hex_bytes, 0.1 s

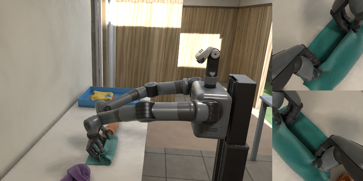R -170 773 1372, 60 80 -6, -79 58 -21, 3, tips 17 36 124, 24 55 125, 6 56 125, -13 50 121. L -178 774 1203, 61 79 -4, 74 -59 -32, 4, tips 16 -36 124, 24 -56 125, 6 -57 125, -13 -51 121. Base. Camera 1605, 1 30 95, 100 -3 0

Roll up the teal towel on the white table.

7FA80D7EB75D7C9803F4D7F47938208078448148008238087FF8128007FB7F47EC8A37CB7FDF307FA8678208077BC80E8007E48087F97EB7FA800800800
